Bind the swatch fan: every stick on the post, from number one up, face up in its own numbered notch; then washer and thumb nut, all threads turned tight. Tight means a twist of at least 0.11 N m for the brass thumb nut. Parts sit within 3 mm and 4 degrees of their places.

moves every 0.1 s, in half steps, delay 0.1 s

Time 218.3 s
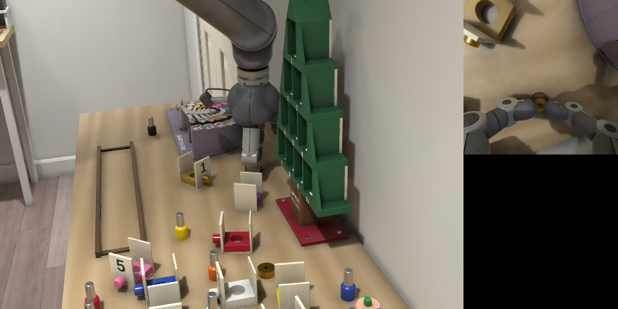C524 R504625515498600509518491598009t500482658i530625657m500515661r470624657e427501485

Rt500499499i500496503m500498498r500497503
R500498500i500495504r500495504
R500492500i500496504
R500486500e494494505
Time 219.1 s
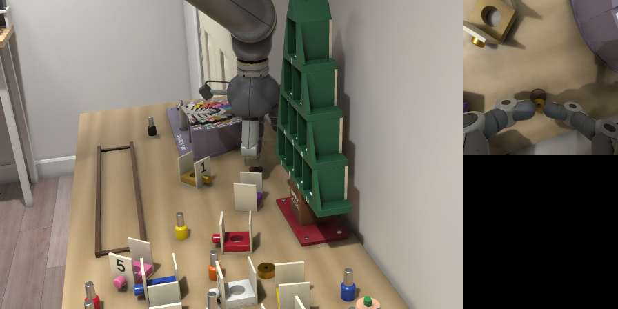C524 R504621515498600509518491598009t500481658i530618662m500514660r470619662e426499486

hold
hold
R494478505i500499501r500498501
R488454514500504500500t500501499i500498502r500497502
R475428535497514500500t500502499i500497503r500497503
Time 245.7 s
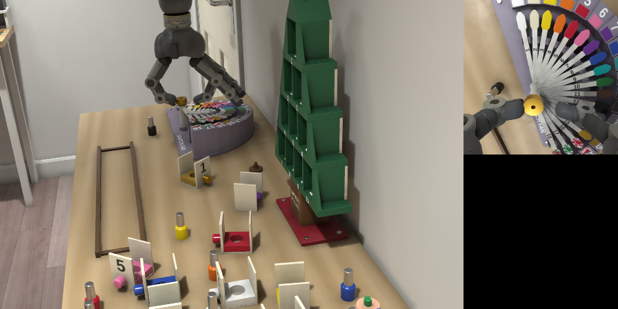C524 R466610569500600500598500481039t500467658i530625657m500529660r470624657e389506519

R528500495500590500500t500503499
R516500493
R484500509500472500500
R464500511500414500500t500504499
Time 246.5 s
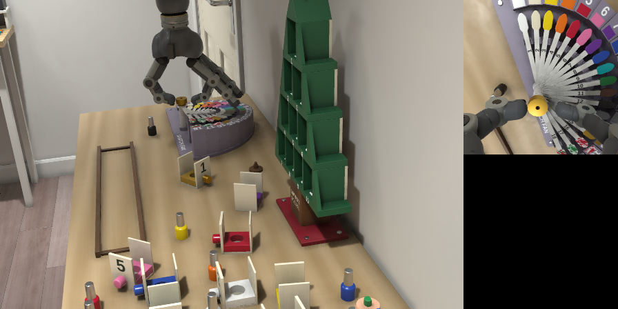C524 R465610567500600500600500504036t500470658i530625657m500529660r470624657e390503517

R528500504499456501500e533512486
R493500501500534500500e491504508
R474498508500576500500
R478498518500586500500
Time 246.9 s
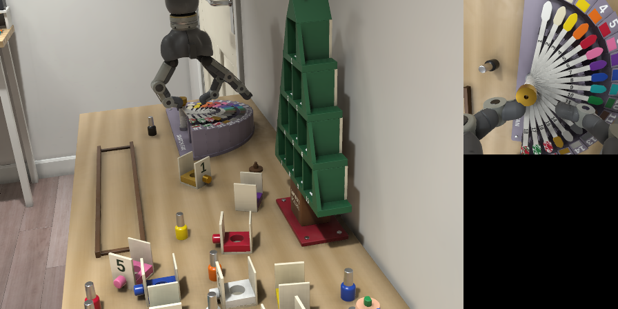C524 R468610567500600500599500517038t500468658i530625657m500529660r470624657e391504517

R496500520500590500500
R512500516500590500500
R524500505500588500500
R529500493500584500500t500502500
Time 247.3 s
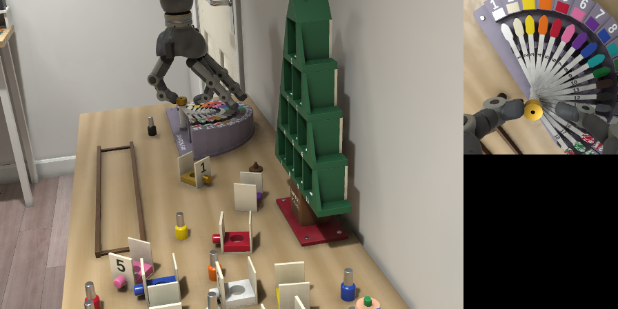C524 R468610570500600500588500452039t500467658i530625657m500529660r470624657e390510519

R507500496500528500500e497510503
R474500513500448500500t500503499e480488505
R462500506500408500500e477466502
R475500479501402499500e483452497
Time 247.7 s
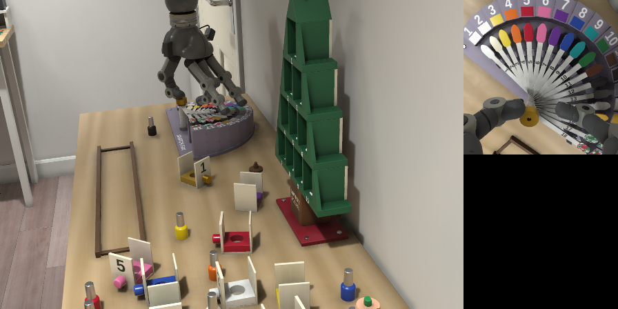C524 R468610571499600500584500446038t500468658i530625657m500529660r470624657e389511520

R490498466500416500500t500501500
R496498479500454500500t500499500
R499500496500486500500t500499500
R499500501
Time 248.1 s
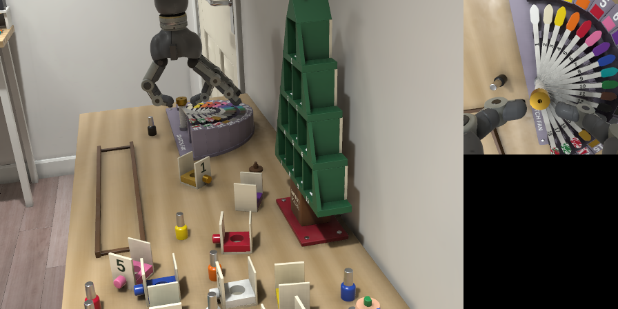C524 R464610566500600501600500502037t500469658i530625657m500529660r470624657e387502518

R499500501
R506500500499488501500
R528500504499446501500
R545500504500424500500
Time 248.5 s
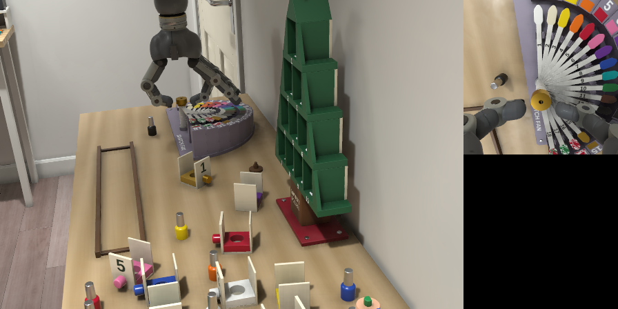C524 R465610567500600500599500513037t500469658i530625657m500529660r470624657e391503517

R523500498500480500500
R486500500501552499500
R474498510501582499500
R484498518500586500500t500502500e474522519
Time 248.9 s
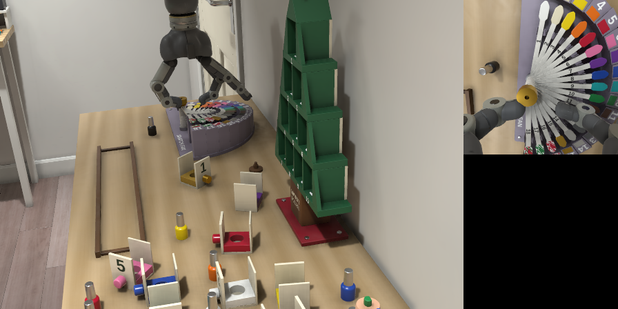C524 R469610567500600500598500519038t500468658i530625657m500529660r470624657e392504517

R502500517500588500500e490534515
R515500516500588500500e500536506
R525500501500586500500e510534502
R526502492500574500500t500503499
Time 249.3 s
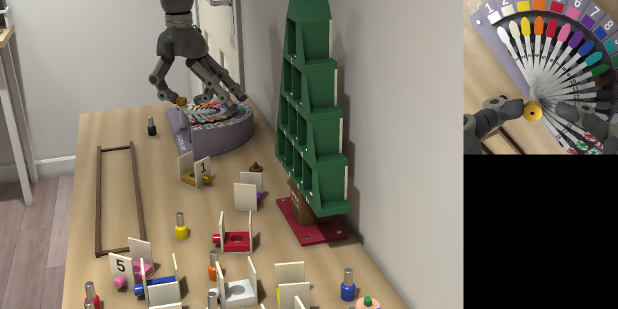C524 R468610570500600500585500448039t500467658i530625657m500529660r470624657e390511520

R499500501500504500500t500504499
R468500513500430500500
R465498497501402499500
R480498472501402499500
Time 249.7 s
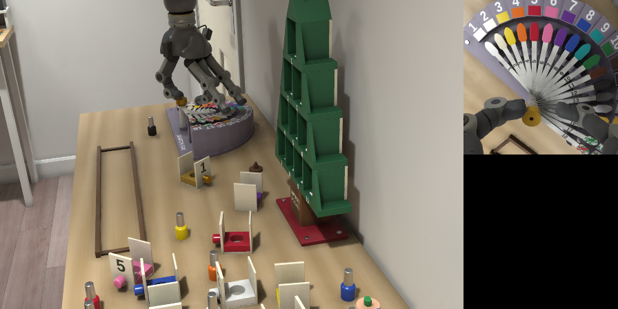C524 R467610571500600500587500451037t500469658i530625657m500529660r470624657e389510520

R507498469500402500500t500499500
R534500487499400501500e543500479
R537500501499428501500
R506502503499502501500t500499500
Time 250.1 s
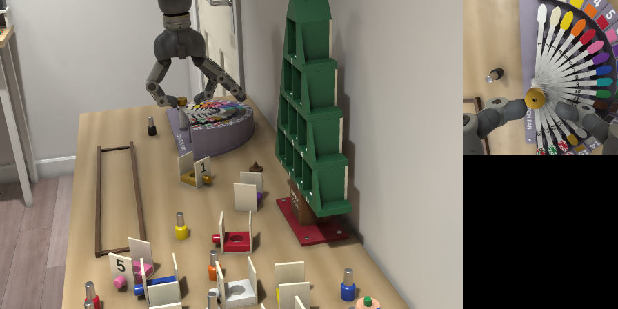C524 R469610567500600500595500532037t500469658i530625657m500529660r470624657e394504516

R481498504500562500500
R477500513501584499500
R488500519500590500500
R504500519500590500500
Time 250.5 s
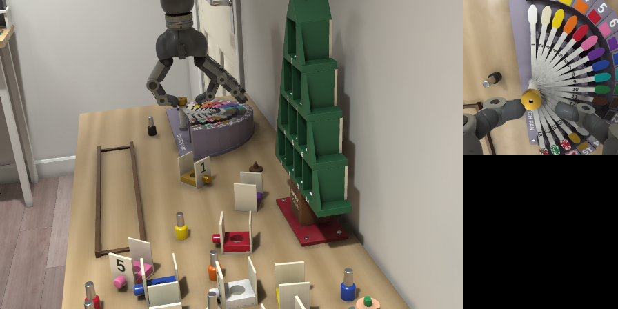C524 R466610568500600500600500490039t500467658i530625657m500529660r470624657e389506519

R521500511500588500500
R527500497500588500500t500502499e510538505
R519500494500558500500t500503499
R487500507500480500500
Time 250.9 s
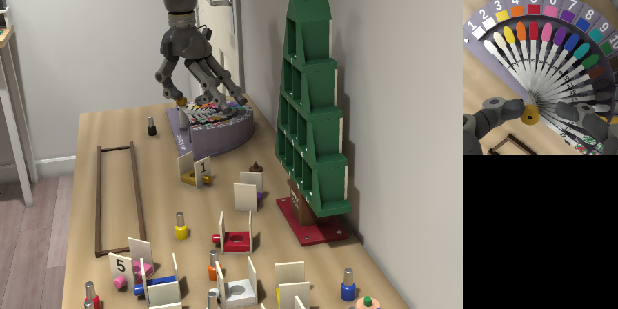C524 R470610570500600500574500433039t500467658i530625657m500529660r470624657e390512520

R467500512500418500500t500504499
R469500490500400500500
R484498468500402500500t500501500
R514498474501402501500t500499500
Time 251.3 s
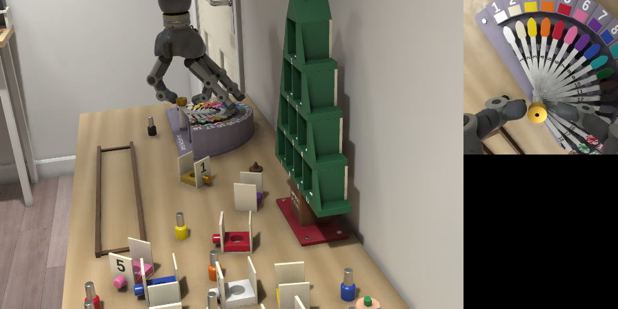C524 R465610569500600500599500484036t500470657i530625657m500529660r470624657e388503519

R541498494501400501500e547504478
R531500504500448500500
R494502503500526500500
R476500506500574500500
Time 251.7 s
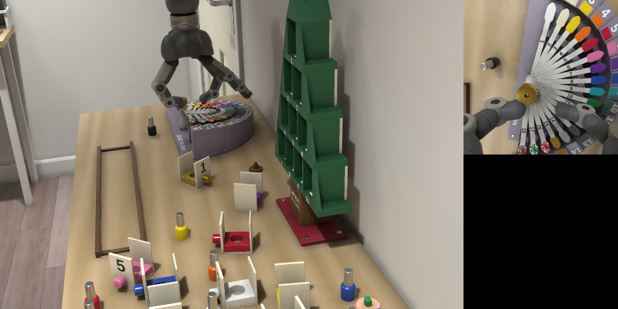C524 R470610567500600500593500536038t500468658i530625657m500529660r470624657e394504516

R480500516500586500500t500501500
R494500520500588500500
R509500516500590500500
R522500506500590500500t500502500
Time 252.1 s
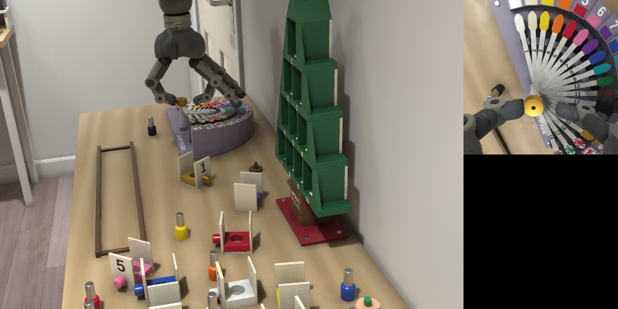C524 R466610570500600500595500470039t500467658i530625657m500529660r470624657e389508519

R530500494500588500500
R510500496500536500500
R477500511500454500500t500503499e484494507
R463498507500408500500t500503499
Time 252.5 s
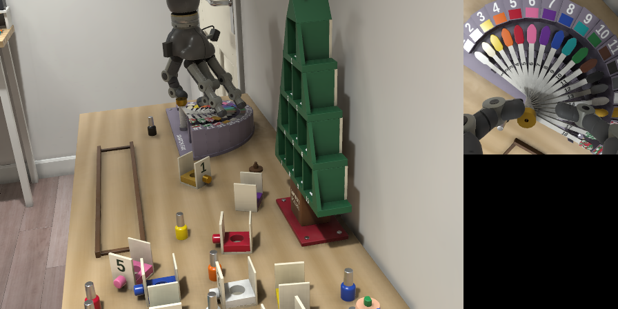C524 R469610570500600500578500437038t500468659i530625657m500529660r470624657e389511520

R474498481500402500500t500503499
R494498467500404500500t500501500
R523500478500400500500t500499500
R541500500500406500500
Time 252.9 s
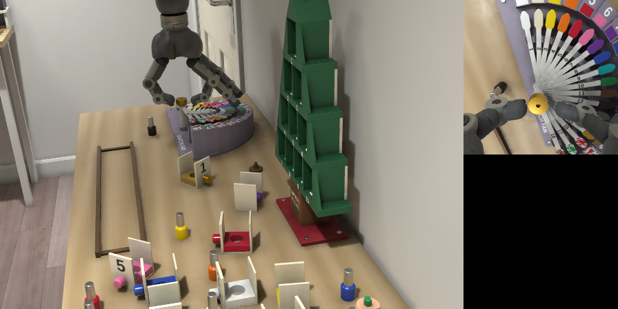C524 R465610567500600500600500508036t500470658i530625657m500529660r470624657e390502517

R521500505499470501500
R487500501500546500500
R474500508500580500500e464508520
R481498518500588500500
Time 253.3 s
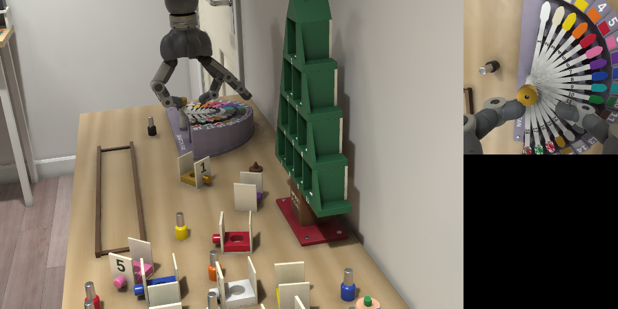C524 R468610567500600500599500513038t500468658i530625657m500529660r470624657e390504518

R499500520500588500500
R515500513500588500500t500502500
R524500502500588500500t500502499
R527500494500580500500t500503499
